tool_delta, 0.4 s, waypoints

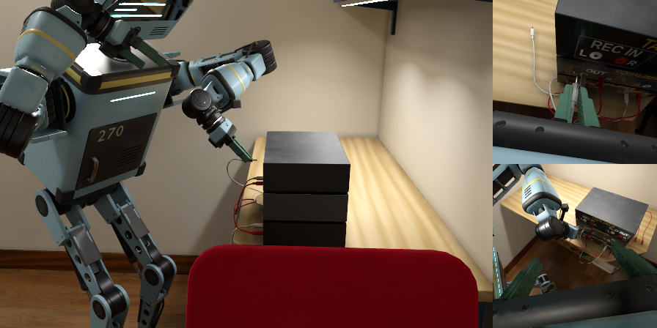R -236 104 1100, 66 63 40, 60 -12 -79, 110. L -6 391 1242, 67 74 -8, -11 0 -99, 11. Base. Camera 551, 0 32 95, 100 1 0

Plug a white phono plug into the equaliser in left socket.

R500500500500500500500 L474655505500501497490 B500500500
